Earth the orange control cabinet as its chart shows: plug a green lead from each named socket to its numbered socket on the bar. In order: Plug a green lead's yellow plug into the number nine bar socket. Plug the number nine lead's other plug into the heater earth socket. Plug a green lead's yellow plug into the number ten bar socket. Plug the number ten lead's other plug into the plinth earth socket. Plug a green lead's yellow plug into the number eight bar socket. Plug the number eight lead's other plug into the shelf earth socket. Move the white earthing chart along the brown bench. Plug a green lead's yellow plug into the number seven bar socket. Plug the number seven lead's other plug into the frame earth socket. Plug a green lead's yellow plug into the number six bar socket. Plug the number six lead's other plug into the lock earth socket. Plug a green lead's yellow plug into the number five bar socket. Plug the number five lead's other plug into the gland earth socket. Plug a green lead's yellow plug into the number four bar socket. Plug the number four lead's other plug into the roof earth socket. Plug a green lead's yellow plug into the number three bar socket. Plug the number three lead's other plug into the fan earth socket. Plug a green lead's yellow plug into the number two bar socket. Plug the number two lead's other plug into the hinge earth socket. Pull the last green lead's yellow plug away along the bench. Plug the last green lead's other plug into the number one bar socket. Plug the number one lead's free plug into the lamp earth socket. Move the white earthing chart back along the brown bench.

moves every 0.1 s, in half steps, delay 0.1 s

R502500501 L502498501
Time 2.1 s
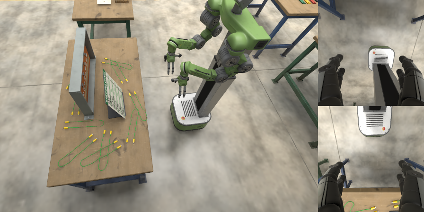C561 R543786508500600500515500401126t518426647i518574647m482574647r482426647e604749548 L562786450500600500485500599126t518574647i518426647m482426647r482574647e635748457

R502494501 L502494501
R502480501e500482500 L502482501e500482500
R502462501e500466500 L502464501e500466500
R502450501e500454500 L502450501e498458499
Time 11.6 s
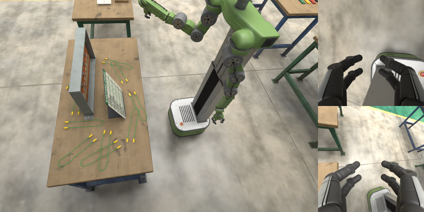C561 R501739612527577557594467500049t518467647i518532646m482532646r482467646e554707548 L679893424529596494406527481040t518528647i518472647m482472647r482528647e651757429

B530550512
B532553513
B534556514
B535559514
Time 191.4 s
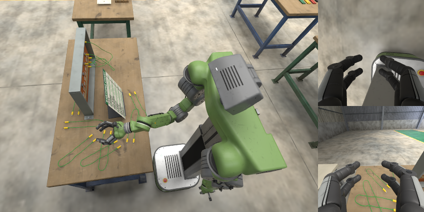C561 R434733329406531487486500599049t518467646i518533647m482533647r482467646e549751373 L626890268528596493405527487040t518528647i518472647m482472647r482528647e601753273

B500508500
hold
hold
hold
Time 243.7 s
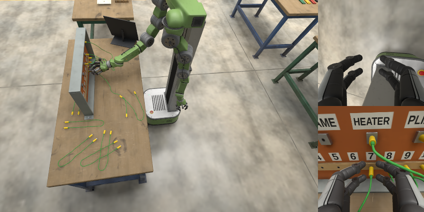C561 R377797500406531487486500599022t518481647i518519646m482519647r482480646e494754553 L590890463528596492405527487040t518528647i518472647m482472647r482528647e565753469

Rm500483494r500517494
Rm500483493r500517493
Rm500484492r500516492
Rm500484492r500516492
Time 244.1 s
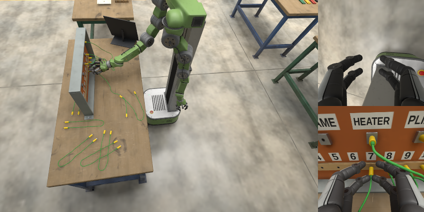C561 R377797500406531487486500599022t518481647i518519646m482509644r482491644e494754553 L590890463528596492405527487040t518528647i518472647m482472647r482528647e565753469

hold
hold
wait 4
R502500502
hold
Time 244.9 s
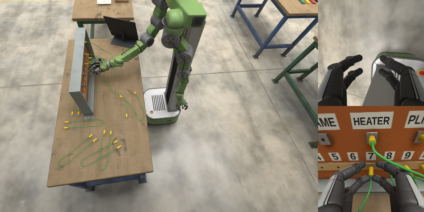C561 R377797500406531487486500599022t518481647i518519646m482509644r482491644e494755553 L590890463528596492405527487040t518528647i518472647m482472647r482528647e565753469

hold
R494498503500502500500
R486498502
R480496501
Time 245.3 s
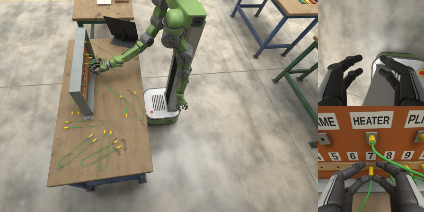C561 R376797500406531487487500599022t518481647i518519646m482509644r482491644e493754553 L590890463528596492405527487040t518528647i518472647m482472647r482528647e565753469

R476494499
R472494498
R472494498
R480492499
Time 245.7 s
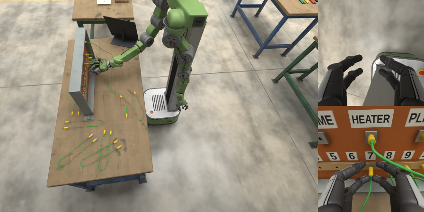C561 R376798500406532487487500599022t518481647i518519646m482508643r482491643e492754552 L591890463528596492405527487040t518528647i518472647m482472647r482528647e565753469

R490492501
R496492501
R500494502
R500494502
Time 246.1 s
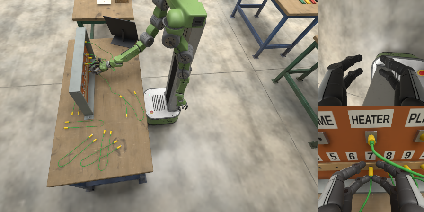C561 R376797500406532487487500599022t518481647i518519646m482508643r482491643e493754553 L590890463528596492405527487040t518528647i518472647m482472647r482528647e565753469

hold
hold
Rt500501500i500499500m500489495r500512495
Rt500495500i500505500m500519503r500483503
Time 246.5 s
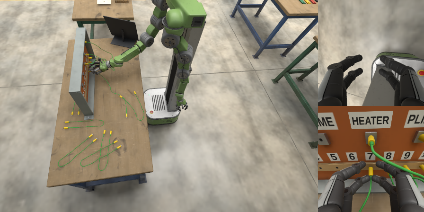C561 R376797500406531487487500599022t518481647i518519646m482508644r482491644e493754553 L590890463528596492405527487040t518528647i518472647m482472647r482528647e565753469

Rt500494500i500506500m500523503r500479503
R500498502m500524503r500476503
R510498503m500507501r500493501
R526494505m500498500r500502500
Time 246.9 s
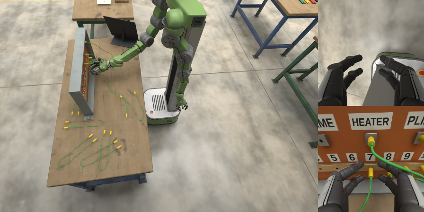C561 R376797500406531487487500599033t518475647i518524646m482530647r482470647e494754553 L590890463528596492405527487040t518528647i518472647m482472647r482528647e565753469

R541490508m500495500
R549486509
R549486509
R539488507r500501500
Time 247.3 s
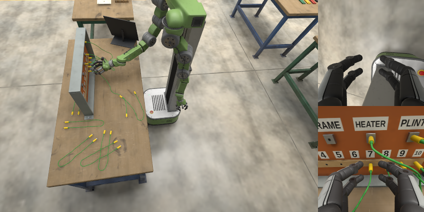C561 R386794501406531487487500599034t518475647i518525646m482525647r482474647e502756558 L590890463528596492405527487040t518528647i518472647m482472647r482528647e565753469

R526492505
R512496502
hold
hold
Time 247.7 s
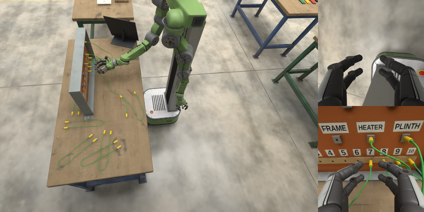C561 R390793502406531487487500599034t518475647i518525646m482525647r482475647e505756560 L590890463528596492405527487040t518528647i518472647m482472647r482528647e565753469

hold
R502500502
hold
R494502501t500505500i500496500m500495500r500505500
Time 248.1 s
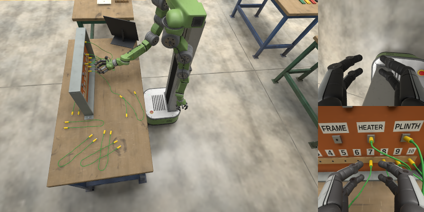C561 R390793502406531487487500599034t518475647i518525646m482525647r482475647e505756560 L590890463528596492405527487040t518528647i518472647m482472647r482528647e565753469

R480506499
R468510498t500505500i500496500m500495500r500505500
R462512495t500503499i500496499m500495499r500505499
R460512495t500510496i500486495m500485495r500514495
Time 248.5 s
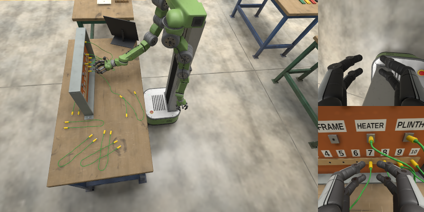C561 R384795501406531488487500599023t518481646i518520646m482519647r482481646e500756557 L590890463528596492405527487040t518528647i518472647m482472647r482528647e565753469

R464512495t500502499i500498499m500497499r500502499
R472510498t500497501i500502501m500503501r500497501
R480506499i500506503
R488502500
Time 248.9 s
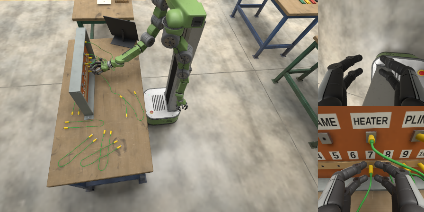C561 R377797500406531488487500599020t518482646i518518646m482517646r482483646e494755553 L590890463528596492405527487040t518528647i518472647m482472647r482528647e565753469

Rm500502501
hold
hold
R500498502m500485495r500515495
Rm500483493r500517493
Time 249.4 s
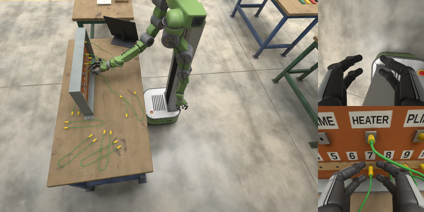C561 R377797500406531487487500599022t518481646i518519647m482511645r482489644e494754553 L590890463528596492405527487040t518528647i518472647m482472647r482528647e565753469

Rm500484493r500516493
Rm500484492r500516492
hold
hold
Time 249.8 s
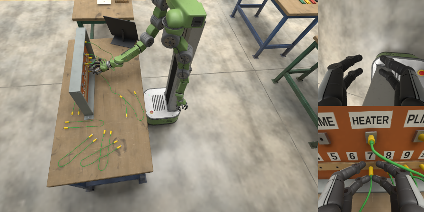C561 R377797500406531487487500599022t518481646i518519647m482509643r482491643e494754553 L590890463528596492405527487040t518528647i518472647m482472647r482528647e565753469

Rm500485492
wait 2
R492498499
R484496498
R480494497
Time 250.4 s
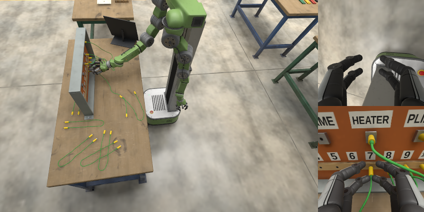C561 R376797500406531487487500599022t518481646i518519647m482509643r482491643e493754552 L590890463528596492405527487040t518528647i518472647m482472647r482528647e565753469

R476492499
R472494498
R472492498
R482494500
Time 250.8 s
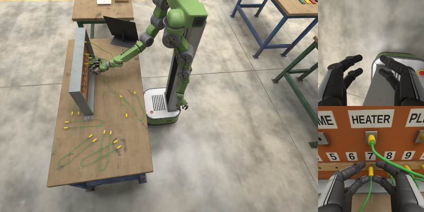C561 R375797500406532487487500599022t518481646i518519647m482509642r482491642e491753552 L591890463528596492405527487040t518528647i518472647m482472647r482528647e565753469

R496496501
R502496502
R506498503
R506498503
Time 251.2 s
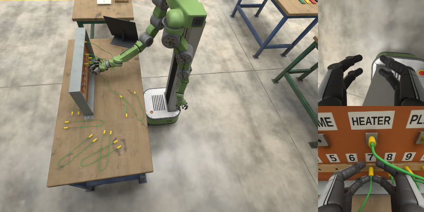C561 R375797500406531487487500599022t518481646i518519647m482509643r482491643e492754552 L590890463528596492405527487040t518528647i518472647m482472647r482528647e565753469

hold
hold
R502498502t500495500i500505500m500518504r500482504
Rt500494500i500506500m500522504r500478504
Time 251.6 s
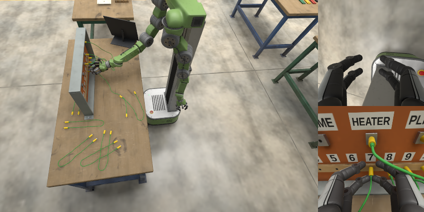C561 R375797500406531487487500599023t518480646i518519647m482509643r482491643e492754552 L590890463528596492405527487040t518528647i518472647m482472647r482528647e565753469

R506498503m500524504r500476504
R512496504m500508501r500493501
R526494505m500498500r500502500
R539490507
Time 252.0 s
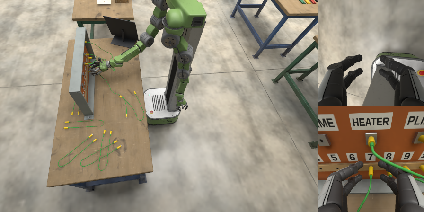C561 R377796500406531487487500599034t518475646i518525647m482530647r482471647e495754554 L590890463528596492405527487040t518528647i518472647m482472647r482528647e565753469

R547488508
R549486509m500498500r500502500
R539488507
R526490505
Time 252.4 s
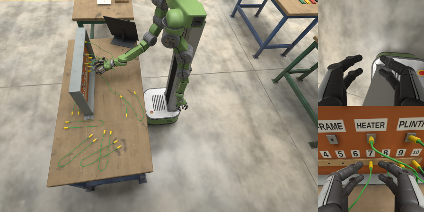C561 R387794501406531487487500599034t518475646i518525647m482526647r482474647e503756559 L590890463528596492405527487040t518528647i518472647m482472647r482528647e565753469

R512496502
R504498501
hold
R500500502
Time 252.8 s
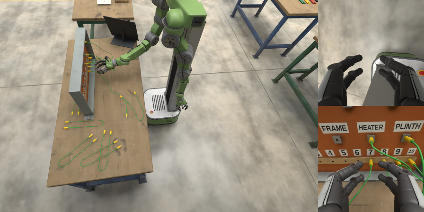C561 R389793502406531487487500599034t518475646i518525647m482525647r482475647e504756560 L590890463528596492405527487040t518528647i518472647m482472647r482528647e565753469

hold
hold
B500503505
B501511518
B502521536
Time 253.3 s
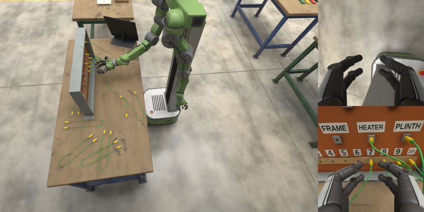C561 R390793500406531486486500599034t518475646i518525647m482525647r482475647e504756557 L591890462529596492405527486040t518528647i518472647m482472647r482528647e566753467

B502531551
B502536559
B503536560
B503532553
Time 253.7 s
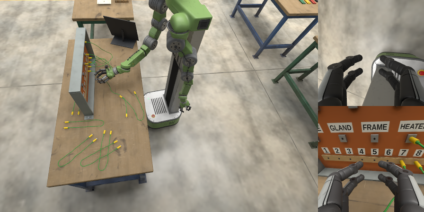C561 R396793463409531472471500596034t518475646i518525647m482525647r482475647e500756536 L601890457529596497408527472040t518528647i518472647m482472647r482528647e576753458

B502524539
B500512520
hold
hold
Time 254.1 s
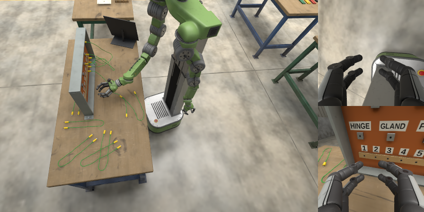C561 R404793440412531464462499593034t518475646i518525647m482525647r482475647e500756527 L608890454529596500411527463040t518528647i518472647m482472647r482528647e582753454

hold
hold
hold
hold
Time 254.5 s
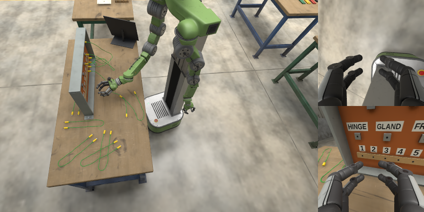C561 R404793442412531464462500592034t518475646i518525647m482525647r482475647e500756527 L608890455529596500411527463040t518528647i518472647m482472647r482528647e582753454

hold
hold
hold
hold
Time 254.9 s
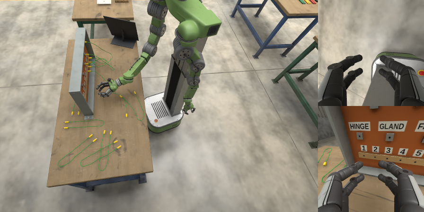C561 R404793441412531464462500592034t518475646i518525647m482525647r482475647e500756526 L608890454529596500411527463040t518528647i518472647m482472647r482528647e582753454

R505494478498486504500
R514488450496472509500
R528488427495458513500
R540490413495446513500
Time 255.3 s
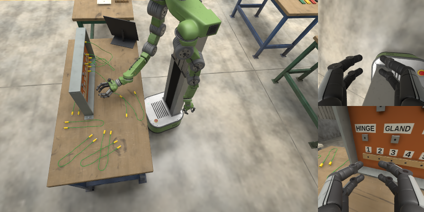C561 R406791434416527452450499587034t518475646i518525647m482525647r482475647e500757526 L608890454529596500411527463040t518528647i518472647m482472647r482528647e582753454

R555498412498438510500
R568506420499436508500
R580512431498438504500
R590520444502438501500
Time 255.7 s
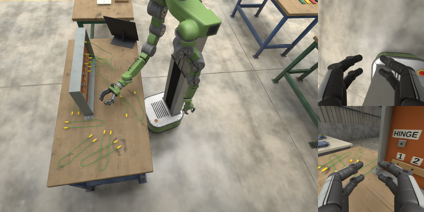C561 R419791415442520421419496558034t518475646i518525647m482525647r482475647e497753524 L608890454529596500411527463040t518528647i518472647m482472647r482528647e582753454

R599528458505436498500
R604534473507436494500
R600536489509440493500
R591534499511446494500
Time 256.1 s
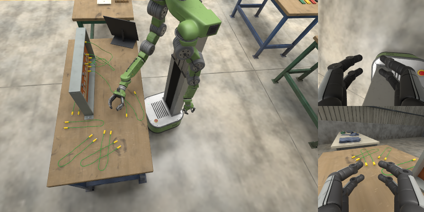C561 R441797406481524405402496518034t518475646i518525647m482525647r482475647e494747521 L608890454529596500411527463040t518528647i518472647m482472647r482528647e582753454

R573528506509456493500
R550520510507468494500
R527512509
R509504504503494499500
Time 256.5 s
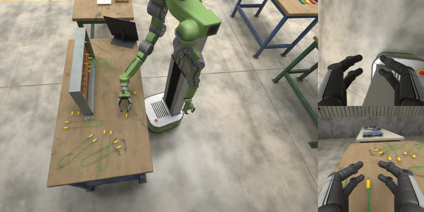C561 R455803407508530405400500491034t518475646i518525647m482525647r482475647e492746519 L608890454529596500411527463040t518528647i518472647m482472647r482528647e582753454

hold
hold
hold
R499498502
R499506502t500504501i500495500m500494500r500506500
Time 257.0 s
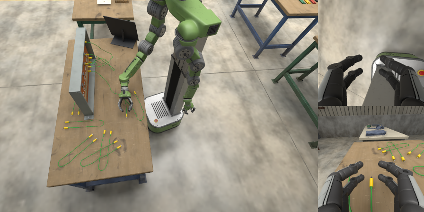C561 R456803407509531405400500490034t518475646i518525647m482525647r482475647e492746519 L608890454529596500411527463040t518528647i518472647m482472647r482528647e582753454

R500518504
R500530504t500505500i500495500
R500538504t500504499i500495499m500494498r500506498e490506487
R498538504t500509497i500487496m500487496r500513496
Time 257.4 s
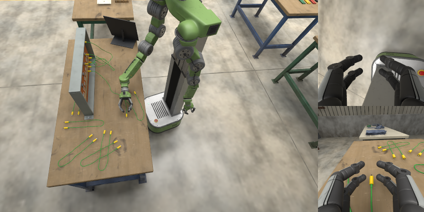C561 R456808408510531405401500490024t518480647i518520647m482519647r482481647e490748517 L608890454529596500411527463040t518528647i518472647m482472647r482528647e582753454

R498536504t500501500i500499500m500501500r500499500
R499528502i500503501
R501518503500502500500
R501510503m500503501
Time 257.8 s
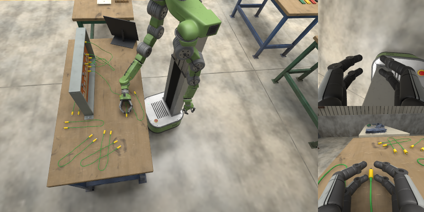C561 R456815408509531405400500490020t518482646i518518646m482518646r482482646e488749515 L608890454529596500411527463040t518528647i518472647m482472647r482528647e582753454

Rr500499500
hold
hold
Rm500485495r500515495
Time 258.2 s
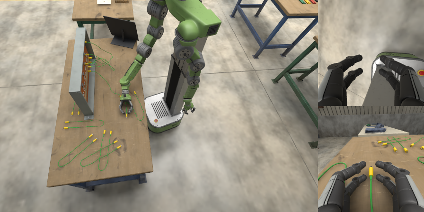C561 R456816408509531405400500491021t518481646i518518646m482519647r482481646e489749515 L608890454529596500411527463040t518528647i518472647m482472647r482528647e582753454

Rm500483493r500517493
Rm500484493r500516493
Rm500484492r500516492
hold
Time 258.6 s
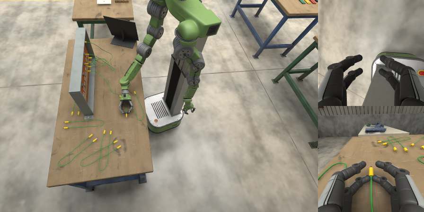C561 R456816408509531405400500491021t518481647i518518646m482509643r482491643e489749515 L608890454529596500411527463040t518528647i518472647m482472647r482528647e582753454

hold
hold
Rr500515492
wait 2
R500490500
R500478500
R499464502
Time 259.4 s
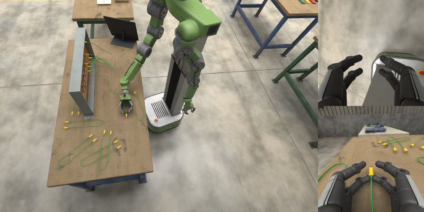C561 R456814408509531405400500491021t518481647i518518646m482509643r482491643e489749516 L608890454529596500411527463040t518528647i518472647m482472647r482528647e582753454

R501456503
R501456503
R499464502
R499480502
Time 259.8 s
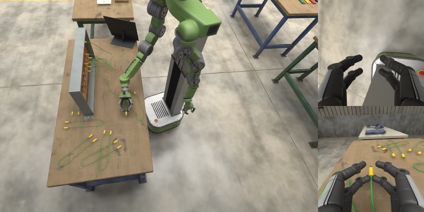C561 R456805408509531405400500491021t518481647i518518646m482509643r482491643e492747519 L608890454529596500411527463040t518528647i518472647m482472647r482528647e582753454

hold
hold
hold
hold
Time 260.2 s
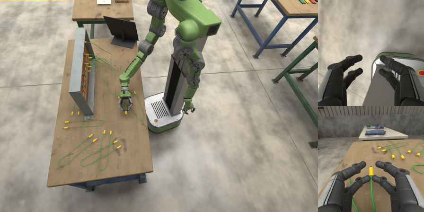C561 R456805408509531405400500491021t518481647i518518646m482509643r482491643e492746519 L608890454529596500411527463040t518528647i518472647m482472647r482528647e582753454

hold
R480494502496514498500
R454488507493530497500
R426484522491546496500
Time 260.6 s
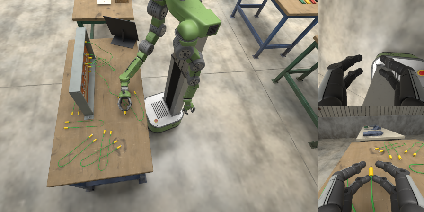C561 R449803409496528404400501505021t518481647i518519646m482509643r482491643e493747521 L608890454529596500411527463040t518528647i518472647m482472647r482528647e582753454

R407484537493560495500
R401484557495566496500
R403482573496566498500
R411478587499564502500
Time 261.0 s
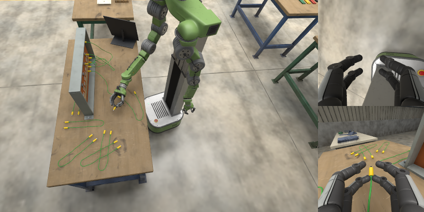C561 R430800419459525412410504543021t518481647i518519646m482509643r482491643e499750528 L608890454529596500411527463040t518528647i518472647m482472647r482528647e582753454

R420472595503562503500
R430464601503560503500
R440456605503558503500e532512539
R450448607505556504500e529506536
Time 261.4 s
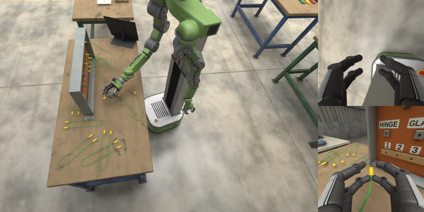C561 R414793441427526437435502576021t518481647i518519646m482509643r482491643e506752537 L608890454529596500411527463040t518528647i518472647m482472647r482528647e582753454

R457442610506556502500e525498530
R462440610503554499500
R462442608502552496500
R451448594502546494500
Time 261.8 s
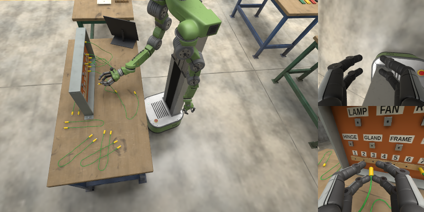C561 R405781464409528469468500595021t518481647i518519646m482509643r482491643e510750542 L608890454529596500411527463040t518528647i518472647m482472647r482528647e582753454

R437458574502538494500
R434474544500526496500
R445486518
R467494506
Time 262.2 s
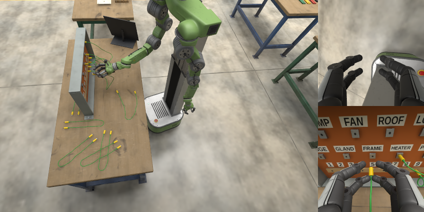C561 R393775475406531486486501599021t518481647i518519646m482509643r482491643e506748538 L608890454529596500411527463040t518528647i518472647m482472647r482528647e582753454

R488498502
hold
hold
R487500499501502498500
